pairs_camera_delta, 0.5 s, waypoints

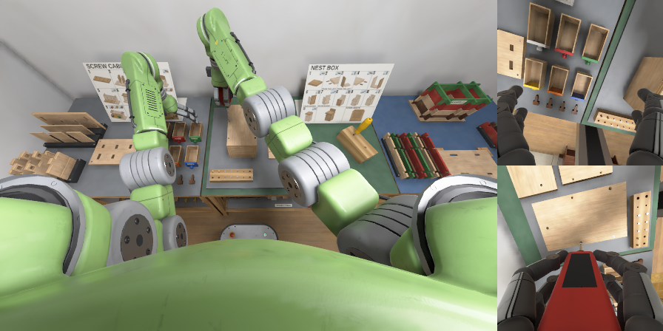R -97 -280 698, 0 41 91, -16 90 -41, 34, tips 19 -24 146, 18 26 145, -18 26 146, -18 -24 145. L -312 -177 708, 0 42 91, 96 -24 11, 126, tips 19 89 137, 18 -89 137, -18 -89 137, -18 89 137. Base. Head 0 65. Camera 791, 0 -42 -91

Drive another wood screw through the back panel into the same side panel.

R: position x=+1 y=+7 z=+13 rotation rx=-0.3 ry=+0.3 rz=+0.1 grip=-15 thumb thumb_x=+0 thumb_y=+40 thumb_z=-23 index index_x=+0 index_y=-53 index_z=-34 middle middle_x=+0 middle_y=-53 middle_z=-35 ring ring_x=+0 ring_y=+50 ring_z=-33 | L: position x=+0 y=-1 z=+1 rotation rx=-0.1 ry=-0.1 rz=+0.0 thumb thumb_x=+0 thumb_y=+0 thumb_z=+0 index index_x=+0 index_y=+0 index_z=+0 middle middle_x=+0 middle_y=+0 middle_z=+0 ring ring_x=+0 ring_y=+0 ring_z=-1 | base forward=+0 left=+0 turn_left=+0.0
